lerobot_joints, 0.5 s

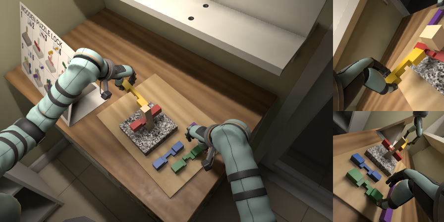R joints 65 23 -45 77 94 -80 -7, 547 28 813, 0 0 -100, 18 98 0, 45, tips 13 10 104, 18 68 106, 4 69 105. L joints 34 40 1 113 70 -116 47, 543 325 885, 2 17 -99, -99 16 0, 18, tips 13 -23 105, 17 -54 106, 4 -54 105. Torso joints 191. Base. Camera 270 -147 1507, 38 40 -84, 66 -75 -6
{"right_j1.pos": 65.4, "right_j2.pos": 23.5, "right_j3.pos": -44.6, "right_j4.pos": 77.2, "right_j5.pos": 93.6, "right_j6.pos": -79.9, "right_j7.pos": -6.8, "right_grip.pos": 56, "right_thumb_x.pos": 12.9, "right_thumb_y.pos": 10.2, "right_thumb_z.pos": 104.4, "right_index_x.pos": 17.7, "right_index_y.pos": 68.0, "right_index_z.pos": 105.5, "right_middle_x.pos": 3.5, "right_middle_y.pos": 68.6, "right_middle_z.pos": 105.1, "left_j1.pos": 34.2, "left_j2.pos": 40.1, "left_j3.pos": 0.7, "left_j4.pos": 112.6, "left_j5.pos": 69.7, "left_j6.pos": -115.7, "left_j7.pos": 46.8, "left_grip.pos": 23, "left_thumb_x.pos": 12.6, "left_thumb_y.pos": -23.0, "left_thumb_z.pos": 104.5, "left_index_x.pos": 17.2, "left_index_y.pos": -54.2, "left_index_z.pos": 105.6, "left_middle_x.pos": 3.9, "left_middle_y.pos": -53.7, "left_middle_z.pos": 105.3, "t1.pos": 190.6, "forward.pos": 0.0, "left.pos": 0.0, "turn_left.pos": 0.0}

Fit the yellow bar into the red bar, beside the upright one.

{"right_j1.pos": 65.4, "right_j2.pos": 23.5, "right_j3.pos": -44.6, "right_j4.pos": 77.2, "right_j5.pos": 93.6, "right_j6.pos": -79.9, "right_j7.pos": -6.7, "right_grip.pos": 57, "right_thumb_x.pos": 13.0, "right_thumb_y.pos": 10.3, "right_thumb_z.pos": 104.5, "right_index_x.pos": 17.7, "right_index_y.pos": 68.2, "right_index_z.pos": 105.5, "right_middle_x.pos": 3.5, "right_middle_y.pos": 68.7, "right_middle_z.pos": 105.2, "left_j1.pos": 39.6, "left_j2.pos": 33.8, "left_j3.pos": -8.2, "left_j4.pos": 115.8, "left_j5.pos": 67.4, "left_j6.pos": -124.4, "left_j7.pos": 59.5, "left_grip.pos": 5, "left_thumb_x.pos": 14.8, "left_thumb_y.pos": -40.3, "left_thumb_z.pos": 99.6, "left_index_x.pos": 16.9, "left_index_y.pos": -43.6, "left_index_z.pos": 102.5, "left_middle_x.pos": 3.8, "left_middle_y.pos": -46.5, "left_middle_z.pos": 102.9, "t1.pos": 190.9, "forward.pos": 0.1, "left.pos": 0.0, "turn_left.pos": 0.0}
